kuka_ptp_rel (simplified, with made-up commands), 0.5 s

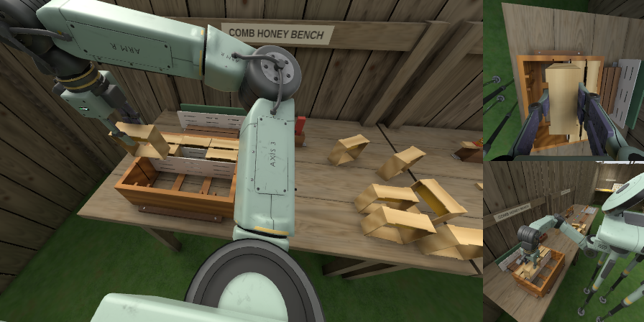R joints 5 117 -70 101 -70 105 11, 533 352 242, 20 0 -98, 98 0 20, 39. Torso joints 612. Base. Head 8 49. Camera 233 11 519, 65 9 -75, 14 -99 0

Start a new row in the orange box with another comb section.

PTP_REL {A1 0.33, A2 -1.59, A3 -1.77, A4 2.73, A5 -1.42, A6 -2.14, A7 1.35}
GRIP(35.3)
